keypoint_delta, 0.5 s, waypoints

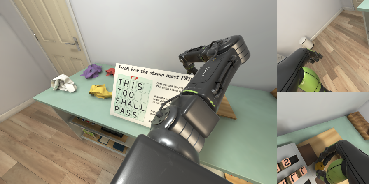R 408 408 618, 0 100 0, 100 0 6, 16, tips 14 30 124, 24 61 126, 6 61 125, -10 43 56, -22 42 51. L -571 240 -69, 0 100 0, 87 0 -50, 96, tips 15 12 123, 21 -106 124, 4 -106 125, -13 -107 122, -28 -104 102. Base. Head -60 40. Camera 465, 0 65 76, 100 0 0

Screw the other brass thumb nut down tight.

R499496501488499477513499523t501491500i499511499m500511500r500499503l501499503 L500500500 B500500500 E501500
